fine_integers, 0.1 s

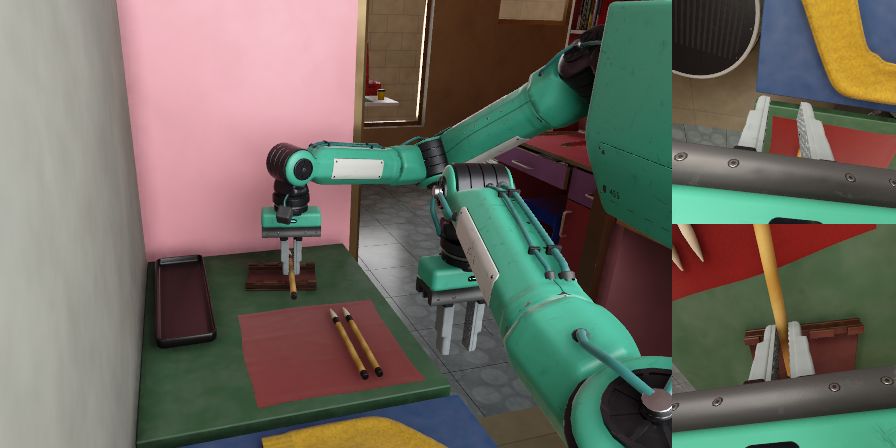R 587 -353 822, 1 1 -100, 100 -1 1, 10. L 390 19 885, 0 0 -100, 99 14 0, 28. Base. Camera 643 596 1287, -14 -92 -37, -99 14 2
58739,-35311,82191,-22287,-22138,-153,1013,38985,1932,88536,-20654,-23668,-48,2781,0,0,0

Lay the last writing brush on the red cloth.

55646,-31151,81970,-21886,-22512,-153,728,39211,110,87063,-20670,-23687,-29,2781,-5,11,0
